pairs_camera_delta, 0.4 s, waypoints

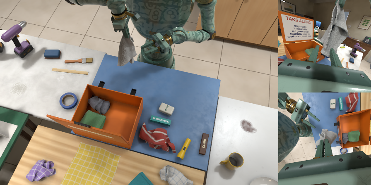R -59 -278 1172, 19 50 85, -25 86 -45, 4. L 32 -228 1313, -89 42 -19, -46 -77 43, 36. Base. Camera 1368, -2 -48 -88

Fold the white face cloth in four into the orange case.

R: rotation rx=+0.1 ry=+0.1 rz=+0.6 grip=-2 | L: position x=+1 y=+0 z=+0 | base forward=+0 left=+0 turn_left=+0.0
